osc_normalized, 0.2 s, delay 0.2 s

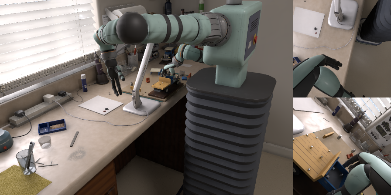R 352 -112 71, 0 -1 -100, 100 -5 0, 45, tips 12 0 104, 12 80 105, 5 36 58. L 300 398 231, -71 41 -57, -49 29 82, 81, tips 13 10 103, 18 -89 104, 3 -90 105. Base. Camera -274 1112 612, 49 -76 -43, -85 -52 -4

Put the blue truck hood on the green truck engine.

[-0.006, -0.028, 0.110, -0.007, 0.003, 0.014, 0.07, 0.000, 0.036, 0.000, -0.001, -0.033, 0.000, 0.000, -0.002, 0.006, 0.000, 0.000, 0.000, 0.000, 0.000, 0.000, -1.00, 0.000, 0.000, 0.000, 0.000, 0.000, 0.000, 0.000, 0.000, 0.000, 0.000, 0.000, 0.000]
